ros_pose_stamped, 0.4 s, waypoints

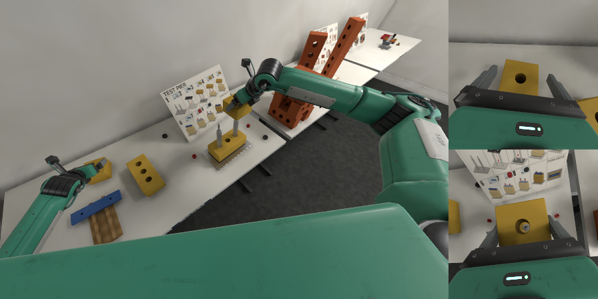R 663 -137 283, 48 32 -82, 56 -83 1, 95. L 557 559 89, 79 25 -56, 31 -95 0, 110. Base. Camera 127 -9 687, 59 -8 -80, -13 -99 0
right_pose: {position: {x: 0.6632, y: -0.1370, z: 0.2826}, orientation: {x: -0.911, y: -0.282, z: -0.287, w: 0.086}}
right_gripper: {position: 0.0953}
left_pose: {position: {x: 0.5573, y: 0.5586, z: 0.0889}, orientation: {x: -0.874, y: -0.138, z: -0.461, w: 0.070}}
left_gripper: {position: 0.1100}
base: {forward: 0.0000, left: 0.0000, turn_left: 0.000}

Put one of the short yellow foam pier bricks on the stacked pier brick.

right_pose: {position: {x: 0.6631, y: -0.1374, z: 0.1932}, orientation: {x: -0.912, y: -0.279, z: -0.290, w: 0.083}}
right_gripper: {position: 0.0950}
